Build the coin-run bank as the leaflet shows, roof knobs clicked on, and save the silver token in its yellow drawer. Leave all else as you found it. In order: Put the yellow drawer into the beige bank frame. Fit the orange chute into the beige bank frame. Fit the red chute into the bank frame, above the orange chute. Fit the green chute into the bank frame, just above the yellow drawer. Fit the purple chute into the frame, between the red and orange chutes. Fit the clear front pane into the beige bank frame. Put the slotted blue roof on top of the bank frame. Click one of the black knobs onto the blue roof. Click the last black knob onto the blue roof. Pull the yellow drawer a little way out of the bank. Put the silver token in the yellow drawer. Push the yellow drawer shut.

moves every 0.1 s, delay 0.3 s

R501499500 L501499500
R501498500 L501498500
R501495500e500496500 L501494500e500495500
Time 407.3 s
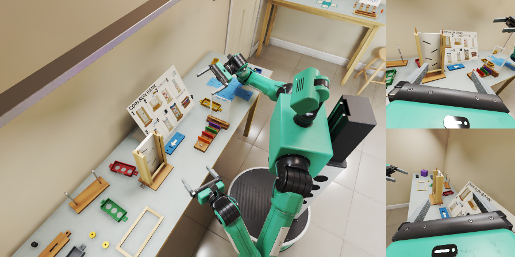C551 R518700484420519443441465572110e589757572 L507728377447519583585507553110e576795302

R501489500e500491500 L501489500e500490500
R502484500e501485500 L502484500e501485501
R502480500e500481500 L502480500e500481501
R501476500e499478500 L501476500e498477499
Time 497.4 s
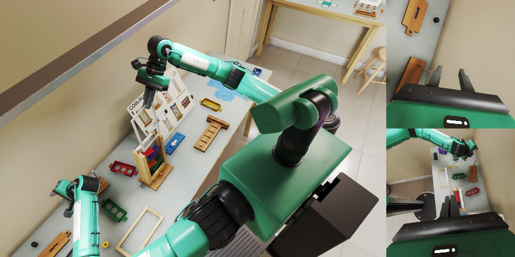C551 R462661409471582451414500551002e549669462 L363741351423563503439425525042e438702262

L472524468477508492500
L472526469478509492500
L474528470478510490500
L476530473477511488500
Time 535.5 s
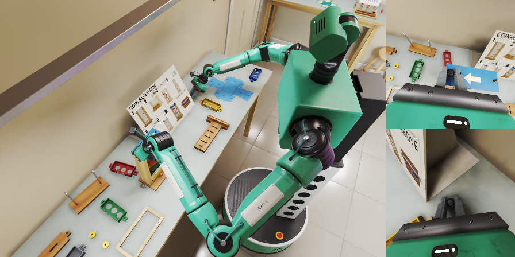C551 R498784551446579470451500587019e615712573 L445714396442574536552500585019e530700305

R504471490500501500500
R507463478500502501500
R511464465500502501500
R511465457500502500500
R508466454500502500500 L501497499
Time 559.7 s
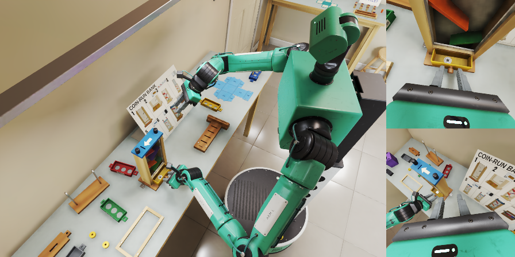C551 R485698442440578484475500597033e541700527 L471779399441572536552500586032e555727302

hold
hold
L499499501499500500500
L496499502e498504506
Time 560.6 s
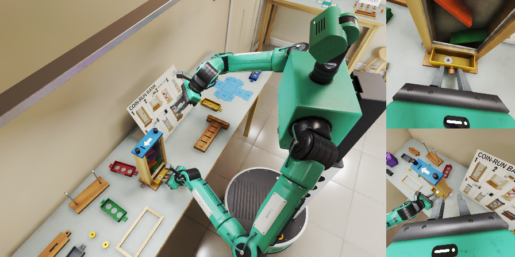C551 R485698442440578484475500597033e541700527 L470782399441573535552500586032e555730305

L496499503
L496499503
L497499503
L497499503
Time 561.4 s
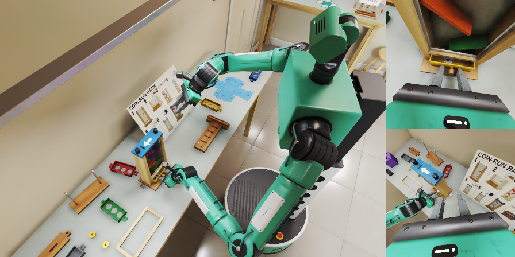C551 R485698442440578484475500597033e541700527 L466782402441573535552500586032e552730308

L497499503
L497499503
L497499502
hold
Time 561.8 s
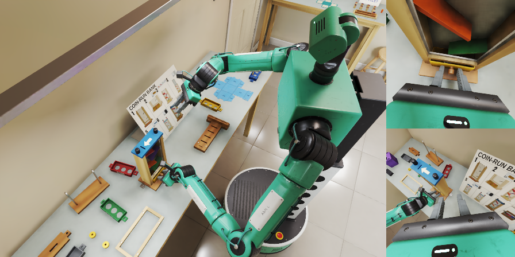C551 R485698442440578484475500597033e541700527 L464782403441573535552500585032e551730309

hold
hold
L509492496
L518484490500500500505
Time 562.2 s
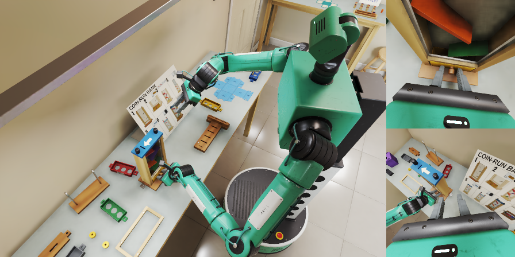C551 R485698442440578484475500597033e541700527 L463782404441573535552500586032e550730310

L523475484
L524468482500500500527
L523462480
L521459478500500500522e510477473
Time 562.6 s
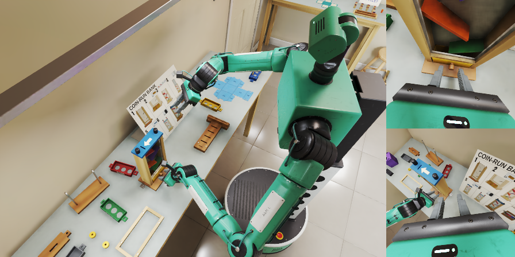C551 R485698442440578484475500597033e541700527 L467778401441573535552500586037e552729307

L517458477
L515461478
L511469484
L508480490
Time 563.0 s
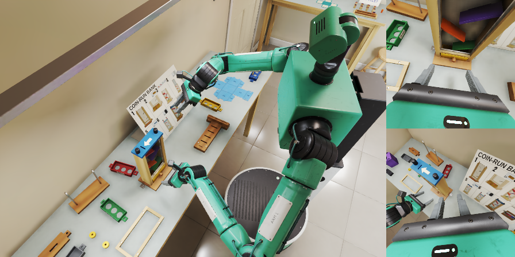C551 R485698442440578484475500597033e541700527 L476762392441573535552500586080e556720295

L504488495
L502493497
L502496499
hold
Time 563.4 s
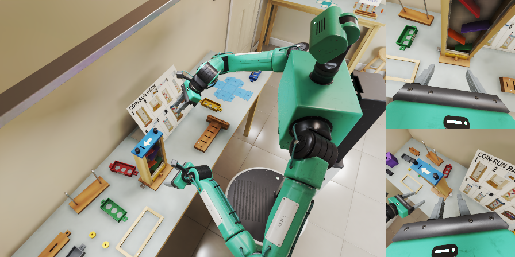C551 R485698442440578484475500597033e541700527 L480751385441573535552500586080e559710286

hold
hold
hold
hold
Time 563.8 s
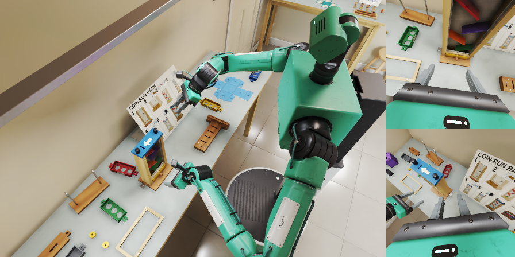C551 R485698442440578484475500597033e541700527 L480750385441573535552500586080e559709285

hold
hold
hold
hold
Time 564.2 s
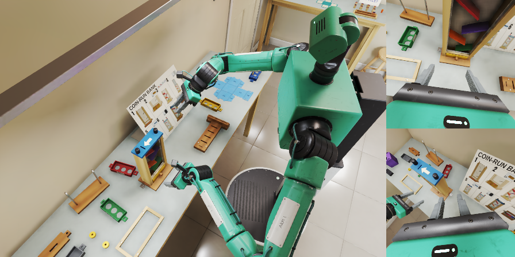C551 R485698442440578484475500597033e541700527 L480750385441573535552500586080e559709285

hold
hold
hold
hold
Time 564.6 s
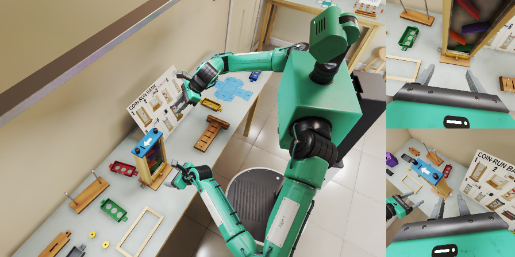C551 R485698442440578484475500597033e541700527 L480750385441573535552500586080e559709285

done
